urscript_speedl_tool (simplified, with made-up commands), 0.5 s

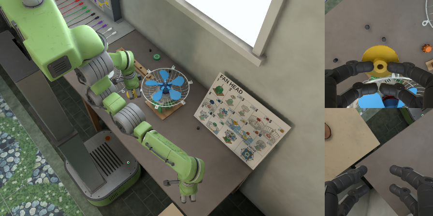R 95 1142 327, 0 100 1, -12 -1 99, 36, tips 19 -26 147, 18 26 146, -18 26 147, -18 -26 147. L -132 1160 824, 12 99 1, -15 1 99, 17, tips 18 18 130, 18 -15 130, -18 -9 128, -18 9 128. Base. Camera 1350, 0 84 54, 100 0 0

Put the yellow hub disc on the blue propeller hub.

right: speedl(in_tool([0.000, 0.000, 0.000, 0.00, 0.00, 0.00]), a=5)
right: rq_move(182)
right: set_thumb([0.000, 0.000, 0.000])
right: set_index([0.000, 0.000, 0.000])
right: set_middle([0.000, 0.000, 0.000])
right: set_ring([0.000, 0.000, 0.000])
left: speedl(in_tool([-0.259, 0.061, -0.030, -0.09, -0.01, -0.63]), a=5)
left: rq_move(249)
left: set_thumb([0.000, 0.000, 0.000])
left: set_index([0.000, 0.000, 0.000])
left: set_middle([0.000, 0.000, 0.000])
left: set_ring([0.000, 0.000, 0.000])
set_base([0.000, 0.000, 0.000])
